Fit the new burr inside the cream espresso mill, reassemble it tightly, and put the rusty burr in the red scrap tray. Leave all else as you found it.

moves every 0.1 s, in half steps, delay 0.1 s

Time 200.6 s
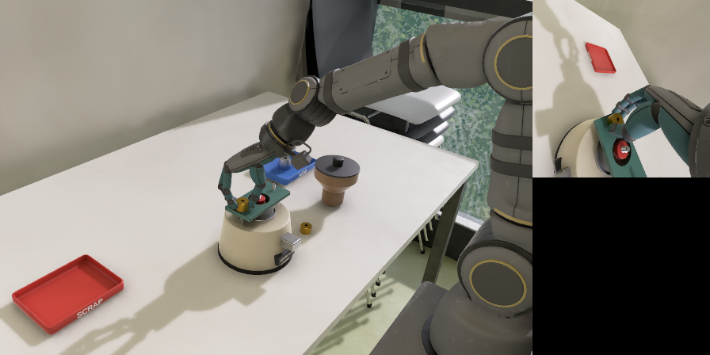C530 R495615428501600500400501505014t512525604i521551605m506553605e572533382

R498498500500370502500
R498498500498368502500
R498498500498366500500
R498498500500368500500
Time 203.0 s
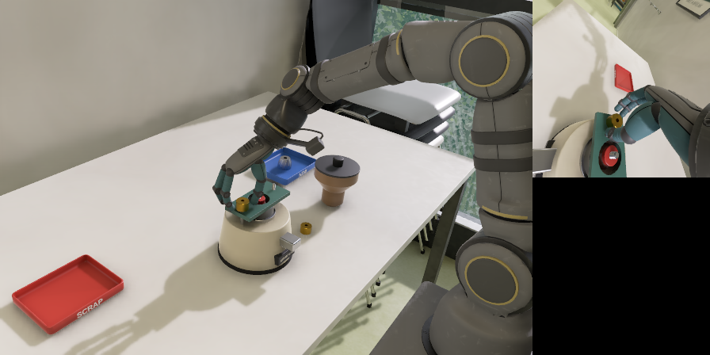C530 R495615427501600500403501475030t513518604i520561605m506560605e569535387

R500498502502600500500
R498498502502582502500
R498498502500572502500
R498500500500568502500
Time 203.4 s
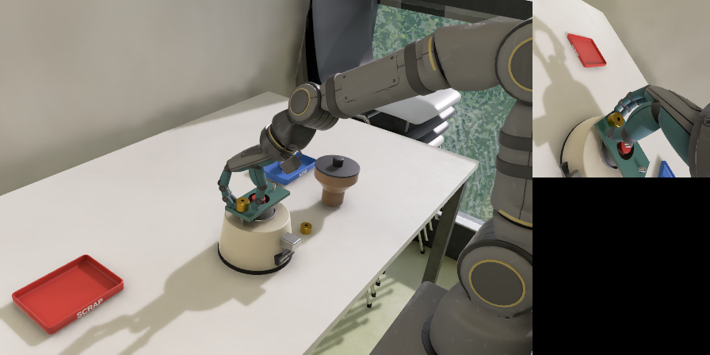C530 R496615427501600500407501538030t513518604i520561605m506560605e576532378

R498498500500570500500
R498498502502572500500
R500498504502574500500
R500498506502586500500
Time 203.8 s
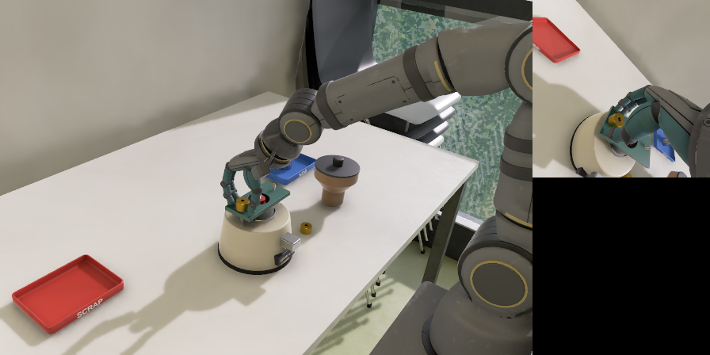C530 R495615427501600499431501572030t513518604i520561605m506560605e576532376

R500498504502606502500
R498498504502622500500
R498498504502630500500
R500500502502630500500
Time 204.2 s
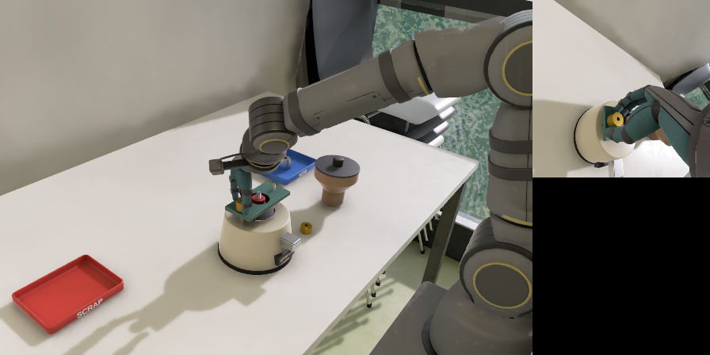C530 R495614427500600499484501599030t513518604i520561605m506560605e569533379

R502500502502630500500
R502500500500630500500
R502500500500630500500
R502500500500630498500
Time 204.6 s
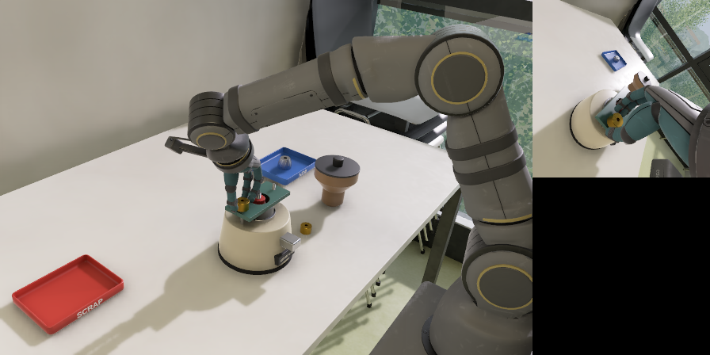C530 R495614428499600500568501574030t513518604i520561605m506560605e549543387

R502500500500630498500i500499500
R500500502500610498500t500505500i500495500m500495500
R500500502500576500500
R500498502500540500500i500495500m500495500
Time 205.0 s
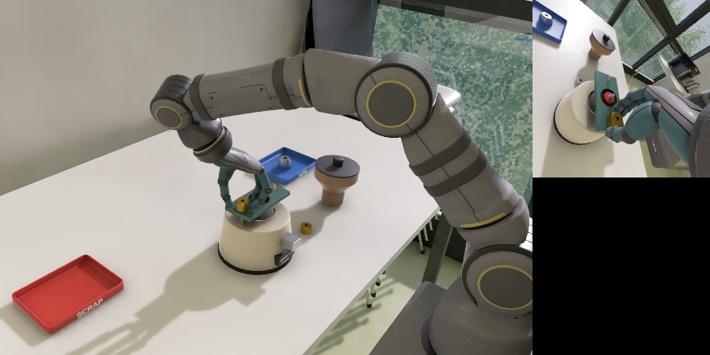C530 R495614427500600500599500515028t513518604i520559605m506560605e540551392

R502498500500518500500t500504500i500494500m500495500
Rt500504500i500496500m500495500
Ri499500500m499500500
Rt500506499i499495499m500497499
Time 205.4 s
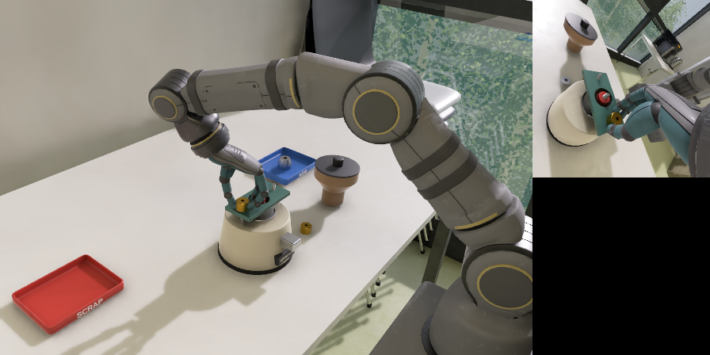C530 R495614427500600500600500496018t513523605i521555606m506554606e539553394

Rt501516494i498490496m499492496
R500500502500472500500t503525490i498484495m499487494
R500500502500428500500t502522491i498486495m499488495
R500498500500390500500t503521492
R500498502500372500500t502519493m501490496
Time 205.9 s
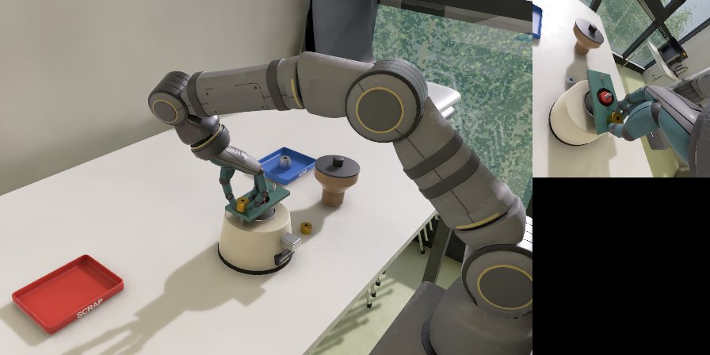C530 R495615427500600500598500521014t512526604i521554606m504553605e542549390

R500498502500370500500i498487496m501491496
R500498502500368500500t502518493i498488496
R498498502500368500500t503518494
R498498502498368500500m499491497
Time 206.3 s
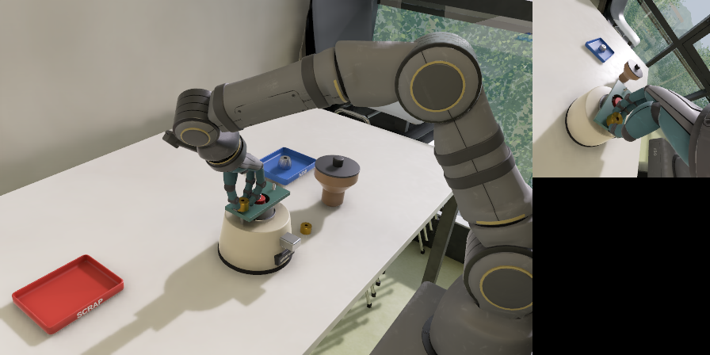C530 R495614427500600500553500585015t512525604i521553605m506553605e556538383

R498498502498370500500
R498498500498370502500
R498498500500380502500
R498500500500394502500
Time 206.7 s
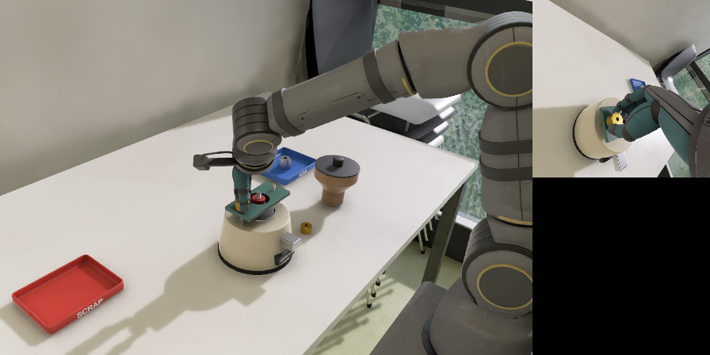C530 R496614428501600499485501599015t512525604i521553605m505552605e568533379

R498500498500406500500
R498500498500416500500
R498500500500424500500
R498500500500430502500
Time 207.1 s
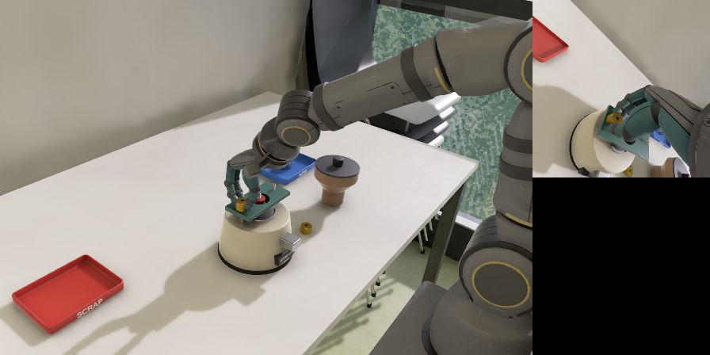C530 R496614428501600500431501572015t512525604i521553605m505553605e576532376

R498500500498434502500
R498500500498428500500
R498500498498416500500m500492496
R496498498498404502500t503518494
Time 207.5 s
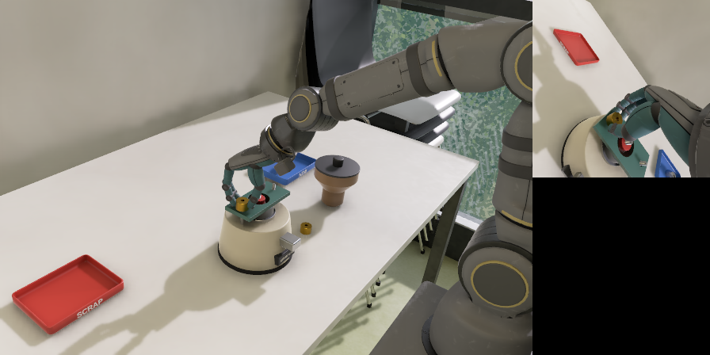C530 R496614428501600500407501538015t512525604i521553605m505552605e576532378

R496498498498392502500
R498498498500380502500i498489497
R498498498500370502500
R498498498498368500500
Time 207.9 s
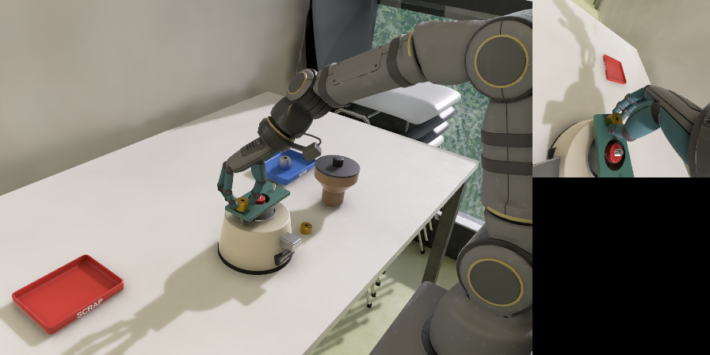C530 R495614428500600501406501467015t512524604i521553605m505552605e566536389

R500498498498368500500
R500500498498368500500m500494498
R500500498500366500500
R502500498500366498500
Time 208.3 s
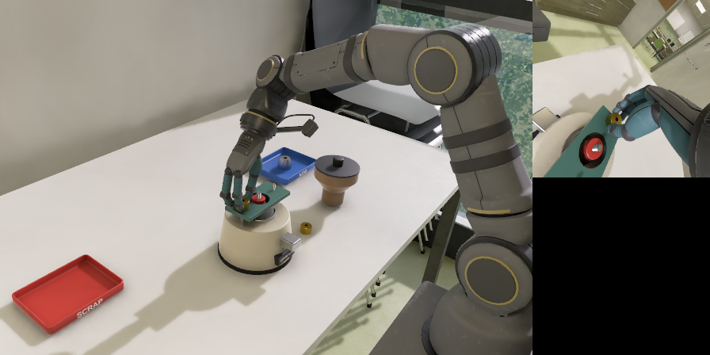C530 R495614428499600500459500409015t513524604i521552606m505551605e554545401

R502498500500368498500
R502498500500372498500
R502498500500396498500
R500500500500426498500t501515495i498491497m500495498
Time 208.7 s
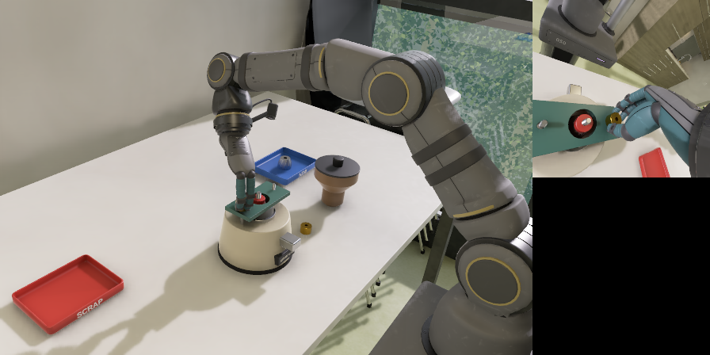C530 R495614427499600500537500407015t514524604i521553606m505551605e544555405

Rt500506498i499497499m500498499
R500500502500498500500t500499500i500501500m500501500
R502500502502546500500i500501500
R502500502502590500500t500498500i500501500m500502500
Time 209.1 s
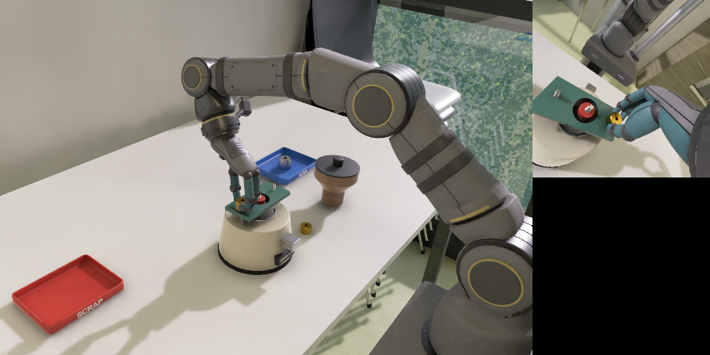C530 R495614427500600500554500416017t514523604i521554606m505552605e543556405

R502498502500618500500t500498500i500502500m500502500
R502498500498630500500t500495500i500506500m500506500
R500498500500632500500t500495500i500507499m500508500
R500498500500630500500t500497500i500505499m500506500e562436446
